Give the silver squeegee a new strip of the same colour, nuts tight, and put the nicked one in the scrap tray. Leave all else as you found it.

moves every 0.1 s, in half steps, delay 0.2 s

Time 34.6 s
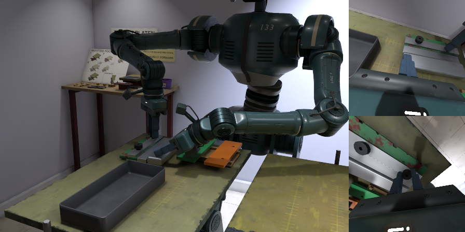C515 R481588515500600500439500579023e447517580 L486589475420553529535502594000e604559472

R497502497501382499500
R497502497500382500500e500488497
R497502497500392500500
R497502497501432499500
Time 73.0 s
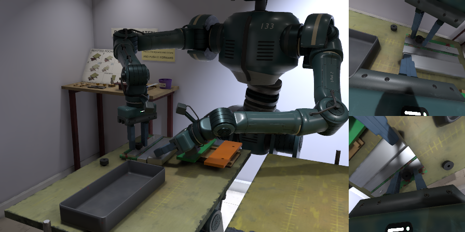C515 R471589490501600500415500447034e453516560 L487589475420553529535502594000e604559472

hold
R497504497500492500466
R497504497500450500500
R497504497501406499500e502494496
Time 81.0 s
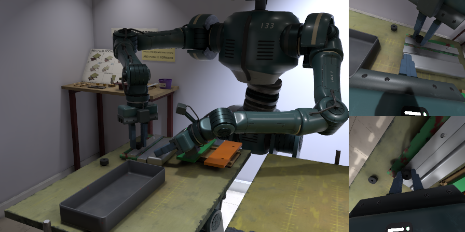C515 R471588490500600499572501570024e453515560 L486589475420553529535502594000e604558473

R496502498501382499500e500496497
R496502498500382500500
R496502498500384500500
R497502497500384500500e502498496
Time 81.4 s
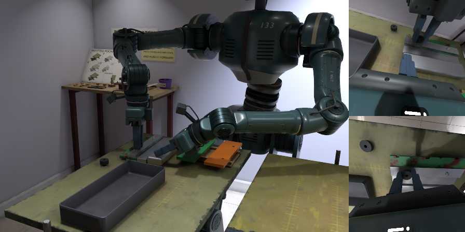C515 R471588490500600499490501599024e453515560 L486589476420553529535502594000e604559472

R497502497500382500500
R497502497500382500500
R497502497500382500500e500498500
R499502499500390500500
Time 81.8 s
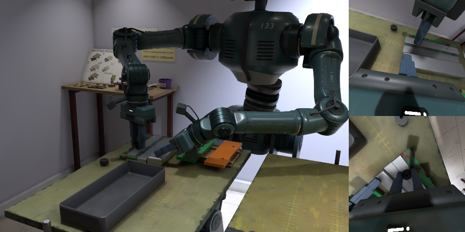C515 R471588490500600499416501554024e453515560 L486589475420553529535502594000e604559473

R499502499500432500500
hold
hold
hold
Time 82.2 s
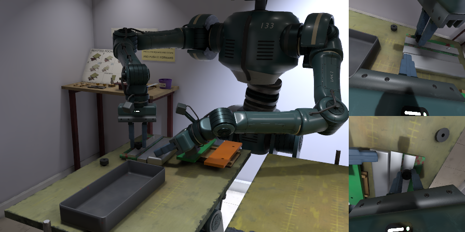C515 R471588490500600500400500494024e453515560 L486589475420553529535502594000e604559473

R497502497500550500510
R497502497500600500500e500498500
R497504497500616500500
R497504497501616499500e500496500
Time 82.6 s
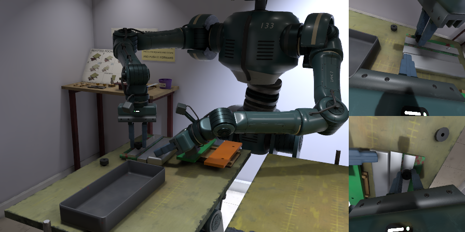C515 R471588490500600499402500520033e453515560 L486589475420553529535502594000e604558473

R497504497501618499500
R496504496501618501500
R496504496501616501500e502498496
R496504496500616500500
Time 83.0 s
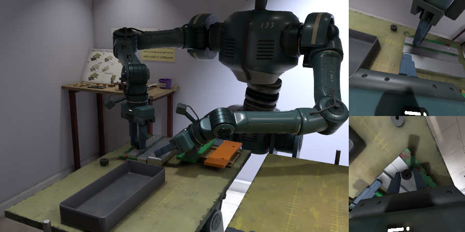C515 R471588490500600499454501589034e453515560 L486589475420553529535502594000e604558473

R497502497500618500500
R496504498500618500500e500500500
R497504497500616500500
R497504497500616500500e500498500
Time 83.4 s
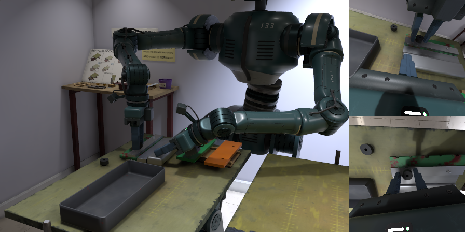C515 R470588490499600499541501591034e453515560 L486589475420553529535502594000e604558473

R497504497501618499500
R497502497501618499500
R497504497500618500500e500498500
R497504497500618500500
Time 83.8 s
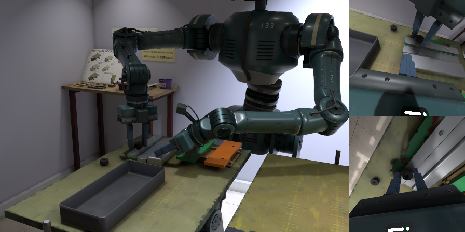C515 R470588490499600500597501525034e453515560 L486589475420553529535502594000e604559473

R497502497500616500500
R497504497500616500500e500498500
R499504499500618500500
R497504497500618500500
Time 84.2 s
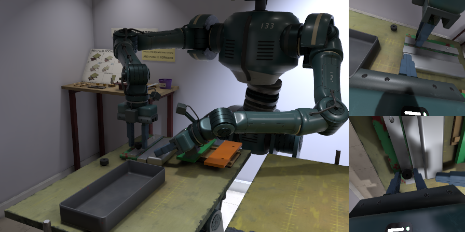C515 R470588490499600500580501441034e453515560 L486589475420553529535502594000e604559473

R497504497501618499500e500500500
R497504497501618499500
R497502497500616500500
R497504497500616500500e498498504
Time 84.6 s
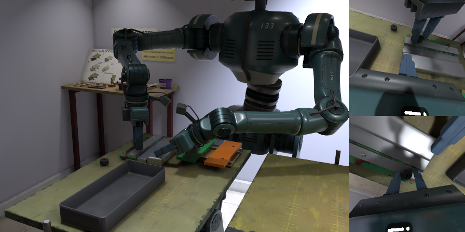C515 R470588490500600500503500400034e454515559 L486589476420553529535502594000e604559473

R497504497500618500500
R499504496500610500500
R497504497500568500500
hold
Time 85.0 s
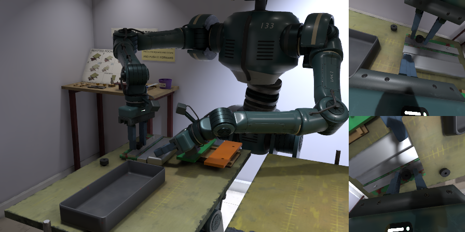C515 R470588490500600500424500434034e453516560 L487589475420553529535502594000e604559473

hold
hold
R499504499501450499466e500494500
R499504499501400499500
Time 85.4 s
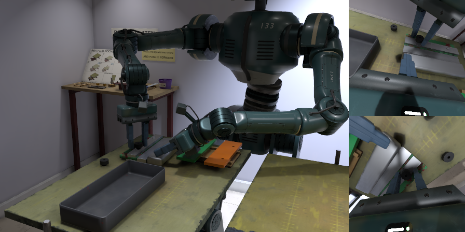C515 R470588490500600499413500450034e453516560 L486589475420553529535502594000e604559473

R497502497500384500500
R497502497500384500500e500496500
R497502497500382500500
R497504497501382499500
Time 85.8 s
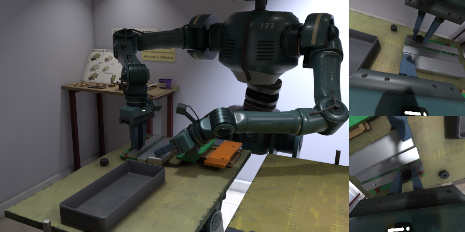C515 R470588490500600500466500406024e453515560 L486589475420553529535502594000e604558473

R499504499501382499500e500498500
R499504499500382500500
R499504499500384500500
R499504499501382499500e500494500
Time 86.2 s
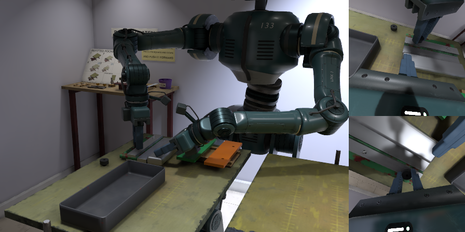C515 R471588490500600500553500415024e453515560 L486589475420553529535502594000e604559473

R497504500501382499500
R497504500501382501500
R497504500503382500500
R497504500501384499500e500498500
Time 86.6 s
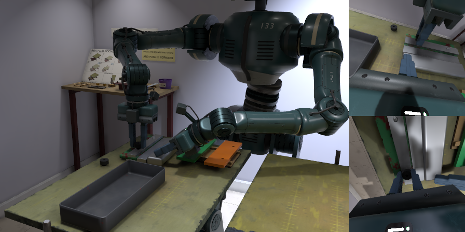C515 R471588490500600499599500488023e453515560 L487589475420553529535502594000e604559473

R496504498500384500500
R496504498500382500500
R496504498500382500500e500496497
R497504497500382500500
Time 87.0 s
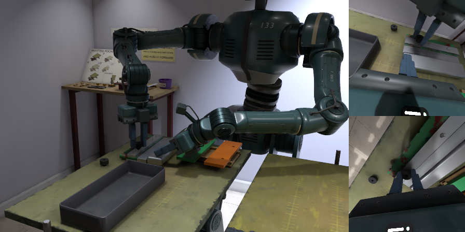C515 R471588490500600499572501570023e453515560 L487589475420553529535502594000e604558473

R497504497501382501500
R497502497500384500500
R497502497501382499500e500496500
R497502497501384499500
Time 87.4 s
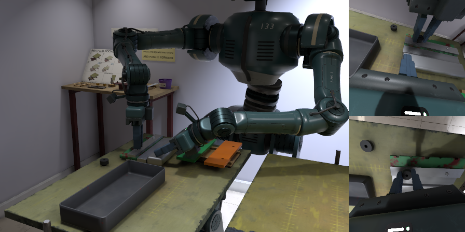C515 R471588490500600499490501599023e453515560 L486589475420553529535502594000e604559472

R497502497500382500500
R497502497500382500500e500496500
R497502497500384500500
R497500497501392499500
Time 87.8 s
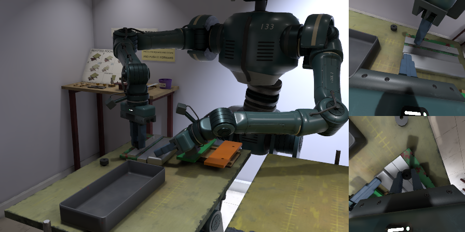C515 R471588490500600499416500554023e453514560 L486589475420553529535502594000e604559472

R499500499501432499500
R497496497
R497492497
R497490497
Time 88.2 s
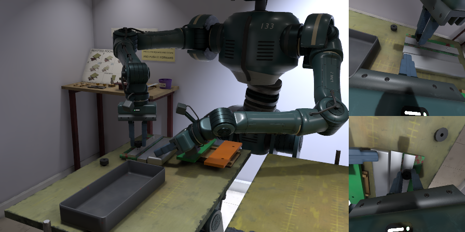C515 R471587490500600500400500494023e453514560 L486589475420553529535502594000e604559472

hold
hold
hold
R489494477500512500500 L503522503499504487500
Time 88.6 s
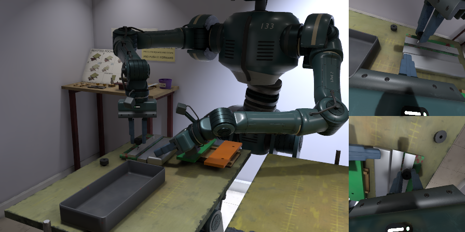C515 R471585490500600500400500494023e453514560 L486589475420553529535502594000e604559472

R481486454500526500500e515488469 L501494504499506487500
R473490431500540500500 L504466499
R470498419500550500500 L511442495499502496500
R474520429500546500500 L513460496
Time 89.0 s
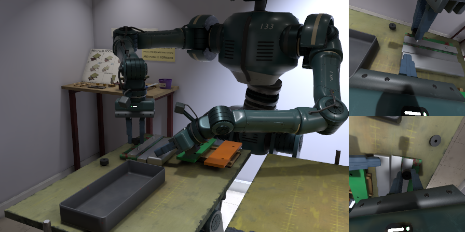C515 R468583483500600500400500508023e457513554 L487588476424557531537500593000e603556470

R479542446499534501500
R487552471499518501500 L500502500
R495548491
R500538500
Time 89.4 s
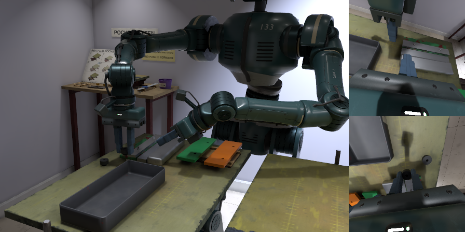C515 R462589470501600500407501537023e465519542 L488581475425558531538500593000e604554468

R501528501
R500516500
hold
hold
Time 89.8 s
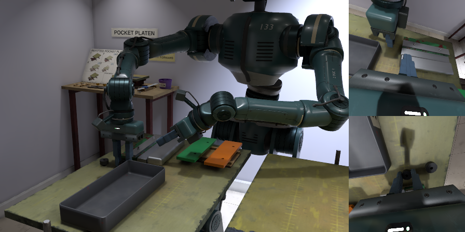C515 R462595469500600500407500538023e466522542 L489581475425558531538500593000e604554468

hold
hold
L499502499
hold
L499502499
hold
hold
R500510500500500500522
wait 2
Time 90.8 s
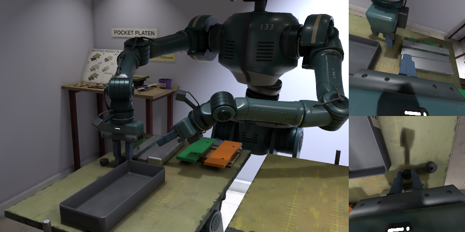C515 R462595469500600500407500538023e466522542 L489581475425558531538500593000e604554468

hold
hold
hold
R499486501e497486503 L492496488499498499500
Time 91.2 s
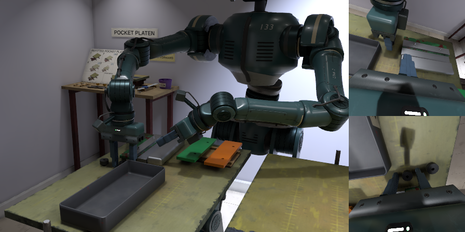C515 R462596469500600500407500538045e466522542 L488581475425558531538500593000e604554468

R499458501e493468504 L477490470497492494500
R503440509494500503500 L463484450496484487500
R509440524484500507500 L451484431495478483500
R514454541474500511500 L448484431495478483500
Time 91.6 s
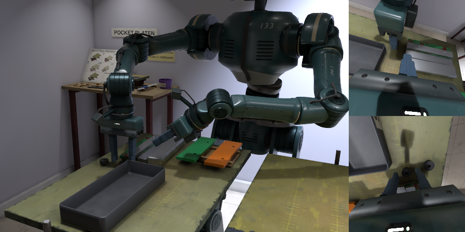C515 R462588470499600498407500538045e464517544 L484579469426562525532500595000e598549468

R520478553467500512500 L458488444495482486500
R525494559463500513500 L470492457496486490500
R528500564461500515500 L486496477
R529498566461498515500
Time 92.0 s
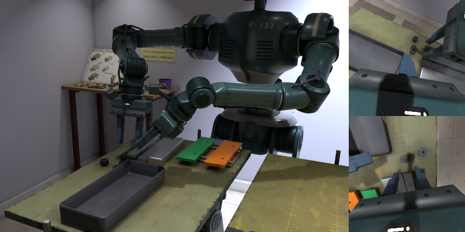C515 R466582481489596474408500538045e451511564 L475576456430570514519500598000e585540469

R529496563461498515500 L500500500
R530496560461500515500
R525494556464500512500
R521494551467500512500
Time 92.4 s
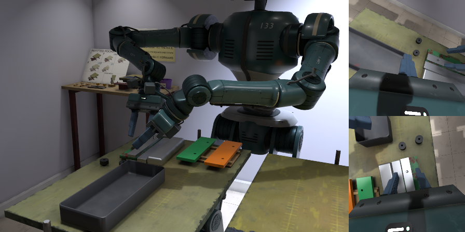C515 R472581495478582447408500538045e446515584 L474576455430571513518500598000e584540469

R521494549469500513500
R520496547470500512500
R515506539474500511500
R512514527480498508500
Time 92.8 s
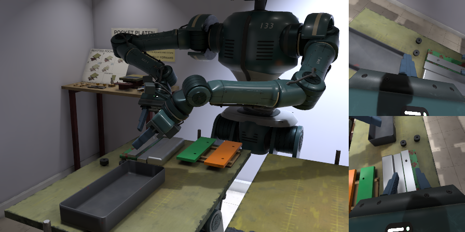C515 R477580507471565430408500538045e447521599 L474576455430571513518500598000e585540469

R507510513
hold
R499500499500500500500
hold
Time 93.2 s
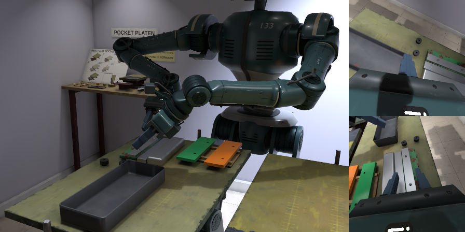C515 R479582510470557424407500537045e448524603 L474576455430571513518500598000e585540469

R500500500
hold
L500498500
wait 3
R496516490
R492530483
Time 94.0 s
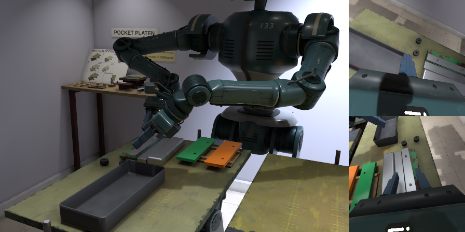C515 R479582510470557424407500537045e448524603 L474576455430571513518500598000e585540469

R492532486e501508475
R495528491e502510482
R499524496e502512490
R500520500
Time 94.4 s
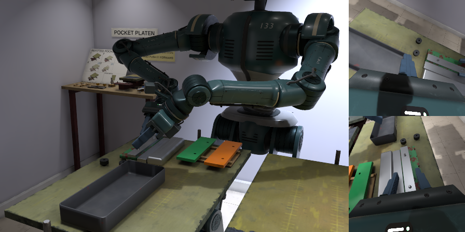C515 R477588507469557424407500537045e447526599 L474576455430571513518500598000e585540469

R500512500
R501506501500502500500
hold
hold
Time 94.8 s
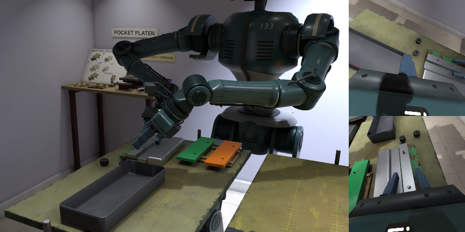C515 R477591507469557424407500537045e448528598 L474576455430571513518500598000e585540469

R499506501501500499460
R500506503501500499460
R500506503501500499460
R499506501501500499465
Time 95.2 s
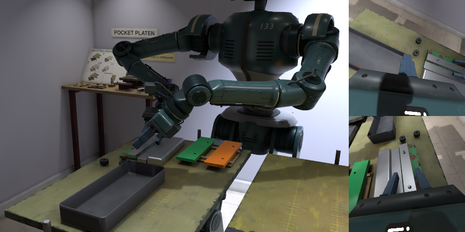C515 R477591507469556423407500538039e448528598 L474576455430571513518500598000e585540469

hold
hold
R501502501
R503476500
R511452497
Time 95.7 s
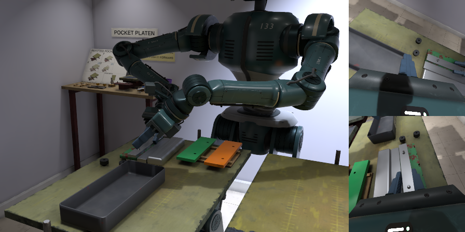C515 R477591507469556423407500538027e448528598 L474576455430571513518500598000e585540469

R543456481
R576482469
R573504469
R556516477e515528428
